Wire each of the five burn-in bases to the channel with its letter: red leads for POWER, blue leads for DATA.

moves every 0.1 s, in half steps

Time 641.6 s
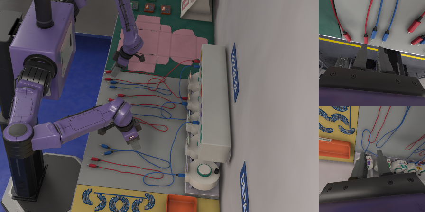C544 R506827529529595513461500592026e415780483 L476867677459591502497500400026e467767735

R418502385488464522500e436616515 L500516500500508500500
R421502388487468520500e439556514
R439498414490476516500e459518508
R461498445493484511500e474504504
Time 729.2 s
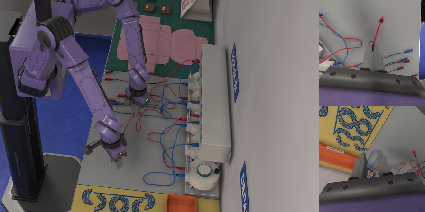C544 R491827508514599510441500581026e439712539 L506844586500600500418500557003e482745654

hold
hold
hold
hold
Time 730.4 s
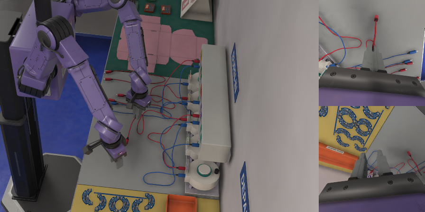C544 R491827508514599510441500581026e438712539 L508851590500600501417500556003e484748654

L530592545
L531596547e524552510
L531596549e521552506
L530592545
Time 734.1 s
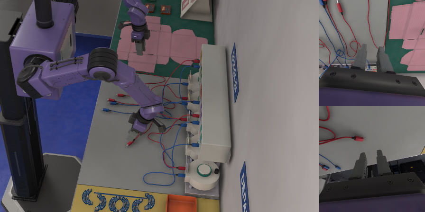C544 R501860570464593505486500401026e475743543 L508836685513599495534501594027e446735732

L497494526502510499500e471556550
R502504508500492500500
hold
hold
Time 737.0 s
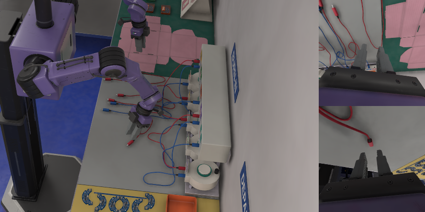C544 R502869578467591476558500419026e481752558 L508836689513599495538500592027e443740737

R502522501516498476500
R505534503524498468497e493484471
R503540503522498470500e496494474
R503540503517498478500
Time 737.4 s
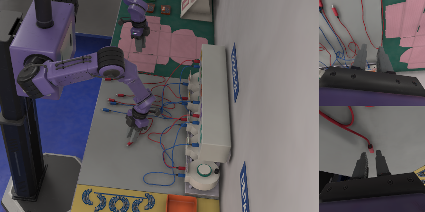C544 R502874578482597486559499419022e480750555 L508836689513599495538500592027e443740737

R501532502
R500522500
hold
R500504500502500499478
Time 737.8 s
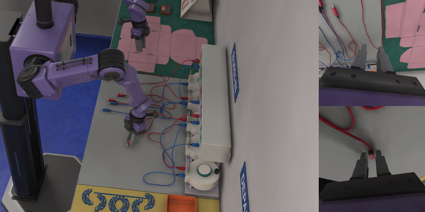C544 R502878579486598489559500420022e481751554 L508836689513599495538500592027e443740737

R500500500
hold
hold
hold
R500494500
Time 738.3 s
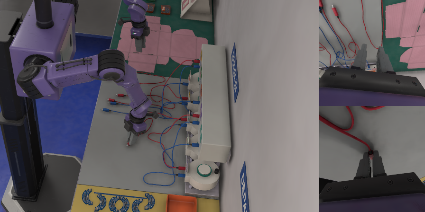C544 R502879579486599490559500420011e481752554 L508836689513599495538500592027e443740737

R500484500
R500460500
R500432500500502500500
R501402498498508501500
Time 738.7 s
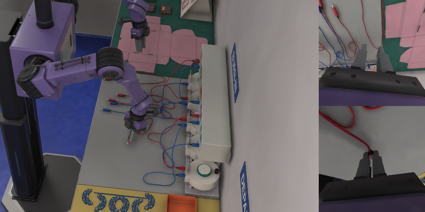C544 R502873579487599490559500419011e479747553 L508836689513599495538500592027e443740737

R505384494499518502500
R510384491497538505500
R516398485496558507500
R525424480497580509500
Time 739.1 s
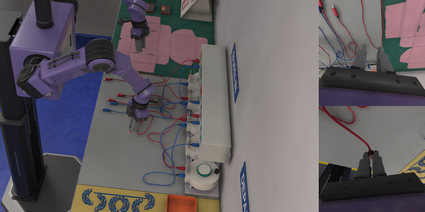C544 R504854577484598492544500410011e472736547 L508836689513599495538500592027e443740737

R531448478497596511500
R535466477500604513500
R535474477500608515500
R537478476504608513500
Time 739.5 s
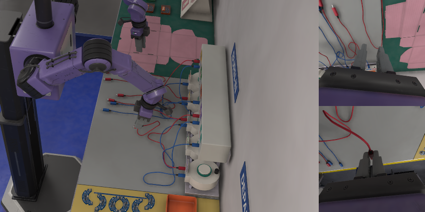C544 R509847574475597503487500401011e470735544 L508836689513599495538500592027e443740737

R537478476505608511500e496500478
R539480478507608508500
R541478477507608508500
R543480477509608508500
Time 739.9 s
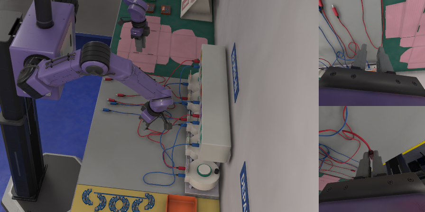C544 R516843570477595523431500428011e469734540 L508836689513599495538500592027e443740737

R545478476511608507500
R547478476512608505500
R547478476513608502500
R548478473513608500500e472478483
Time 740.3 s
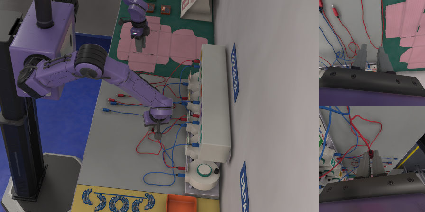C544 R523840566491592537403500476011e466733534 L508836689513599495538500592027e443740737

R548478471512608498500e472474492
R549478469511608497500e473472500
R550478466511608495500e473470506
R550478464510608493500e475472514
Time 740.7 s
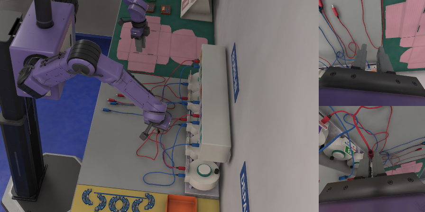C544 R532836561521589541411500546011e461728533 L508836689513599495538500592027e443740737

R549478462510608491500e481472527
R552480464509608489500
R558482464507606489500
R568486469505600488500
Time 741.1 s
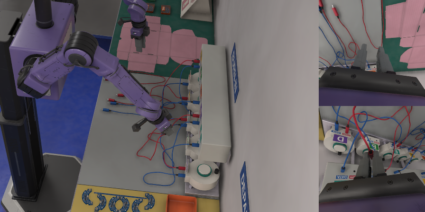C544 R541833555547585523455500589011e458724539 L508836688513599495538500592027e443740737

R577492473501592489500
R578496481500572492500
R569496488500552494500
R551498495499530496500
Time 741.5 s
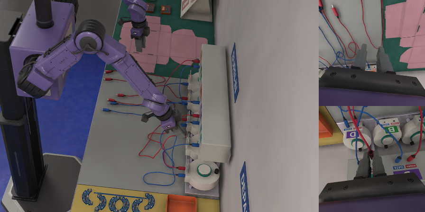C544 R553831550556583500501500600011e464726559 L508836689513599495538500592027e443740737

R531498499499514496500
hold
hold
hold
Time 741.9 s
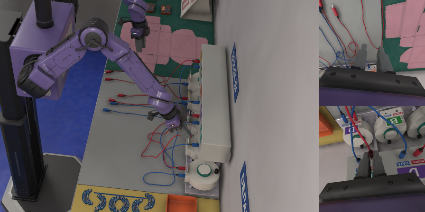C544 R557831550558582496507500600011e466729564 L508836689513599495538500592027e443740737

hold
hold
R510500499
R518500497501500502500
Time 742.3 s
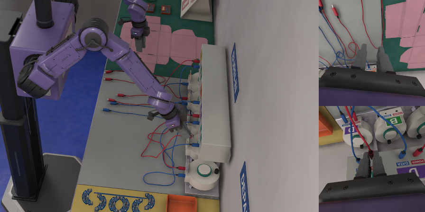C544 R558831550558582496507500600011e466729564 L508836689513599495538500592027e443740737

R524500497
R525500499
R521500500
R519500501
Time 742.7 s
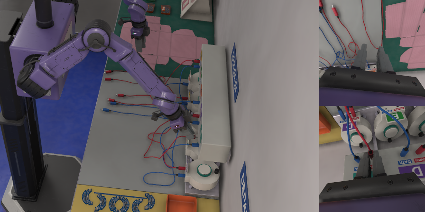C544 R562831550557582496507500600011e468732567 L508836689513599495538500592027e443740737

R518500499499500498500
R520500498
R524498497
R530498497
